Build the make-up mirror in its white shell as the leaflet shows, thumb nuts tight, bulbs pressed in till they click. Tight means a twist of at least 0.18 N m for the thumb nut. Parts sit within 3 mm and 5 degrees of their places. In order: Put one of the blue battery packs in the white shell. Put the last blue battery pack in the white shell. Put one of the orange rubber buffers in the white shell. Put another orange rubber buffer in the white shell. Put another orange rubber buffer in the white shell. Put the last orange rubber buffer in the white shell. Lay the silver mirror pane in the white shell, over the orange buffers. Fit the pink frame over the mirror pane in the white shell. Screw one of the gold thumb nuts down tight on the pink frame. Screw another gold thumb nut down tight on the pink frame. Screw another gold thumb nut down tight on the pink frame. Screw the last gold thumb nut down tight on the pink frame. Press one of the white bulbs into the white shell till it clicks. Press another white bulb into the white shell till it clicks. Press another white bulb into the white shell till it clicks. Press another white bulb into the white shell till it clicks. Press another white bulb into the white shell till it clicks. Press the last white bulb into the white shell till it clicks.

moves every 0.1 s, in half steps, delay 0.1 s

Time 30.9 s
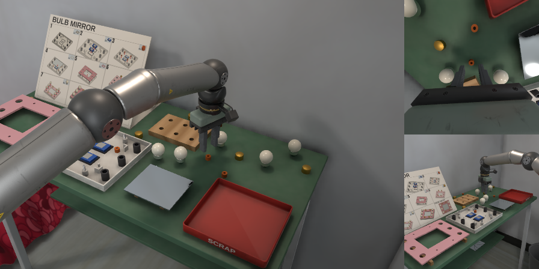C536 R509664464500600500425500434032e453594395

hold
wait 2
R500524500
R500548500
R502548500
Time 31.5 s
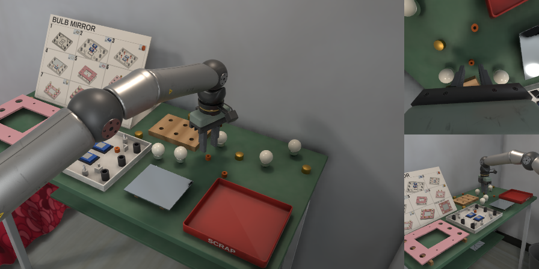C536 R509668465500600500425500434032e454595395

R502532500
R500520500
hold
hold
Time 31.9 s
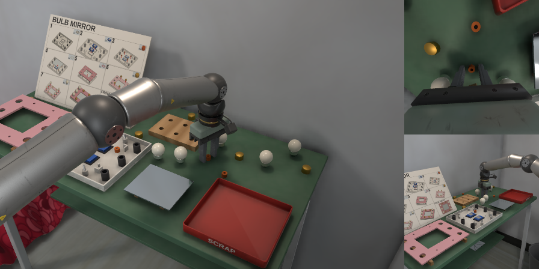C536 R509674465500600500425500434032e454597395

R500498500500500500475
hold
hold
hold
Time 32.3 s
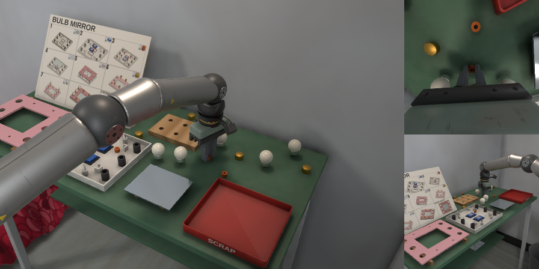C536 R509674465500600500425500434015e454597395

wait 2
R500492500
R498480500
R494448499
R482420496
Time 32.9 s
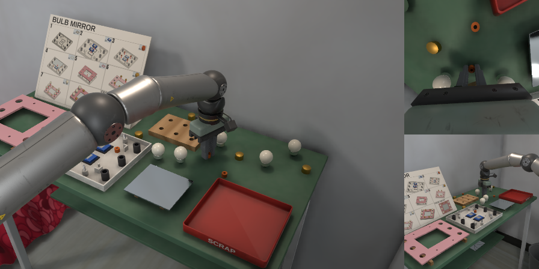C536 R509668464500600500425500434015e453594395

R450412493
R417426488500500500500
R392458481
R380492478
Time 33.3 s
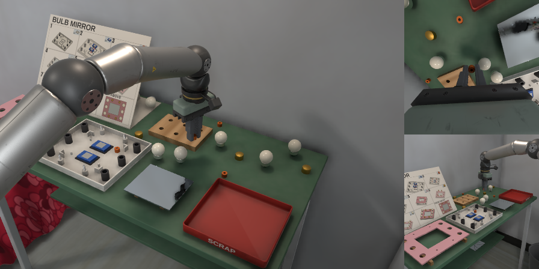C536 R492653462500600500425501434015e444571388

R376508479
R374512479
R374512477
R374514479
